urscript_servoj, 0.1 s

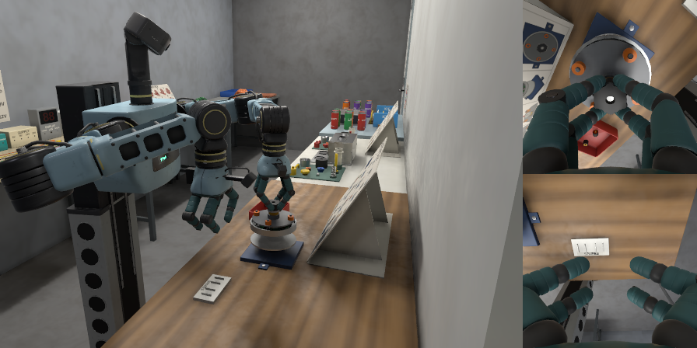R joints 113 88 -95 122 -80 104 -44, 362 -364 184, 0 0 -100, -19 -98 0, 37, tips 19 -26 111, 19 26 111, -19 26 111, -19 -26 110. L joints 99 -8 -91 66 -81 92 -86, 449 -111 146, 0 0 -100, -93 -36 0, 6, tips 20 11 129, 19 -12 130, -19 -10 130, -19 12 130. Torso joints 643. Base. Camera 570 -1043 517, -15 94 -30, 99 16 0
servoj([1.9715, 1.5427, -1.6632, 2.1345, -1.3963, 1.8217, -0.7648]) # right
rq_move(172) # right
set_thumb([0.019, -0.026, 0.111]) # right
set_index([0.019, 0.026, 0.111]) # right
set_middle([-0.019, 0.026, 0.111]) # right
set_ring([-0.019, -0.026, 0.110]) # right
servoj([1.7283, -0.1310, -1.5918, 1.1466, -1.4103, 1.5973, -1.4939]) # left
rq_move(240) # left
set_thumb([0.020, 0.011, 0.129]) # left
set_index([0.019, -0.012, 0.130]) # left
set_middle([-0.019, -0.010, 0.130]) # left
set_ring([-0.019, 0.012, 0.130]) # left
set_torso([0.643])
set_base([0.000, 0.000, 0.0000])

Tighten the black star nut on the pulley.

rq_move(173) # right
set_thumb([0.018, -0.026, 0.111]) # right
set_index([0.019, 0.027, 0.111]) # right
set_middle([-0.019, 0.027, 0.111]) # right
set_ring([-0.019, -0.027, 0.110]) # right
servoj([1.7169, -0.1341, -1.5783, 1.1442, -1.4266, 1.6078, -1.9104]) # left
rq_move(236) # left
set_thumb([0.019, 0.013, 0.130]) # left
set_index([0.019, -0.013, 0.130]) # left
set_middle([-0.019, -0.012, 0.130]) # left
set_ring([-0.019, 0.011, 0.130]) # left
set_base([0.000, 0.000, 0.0001])
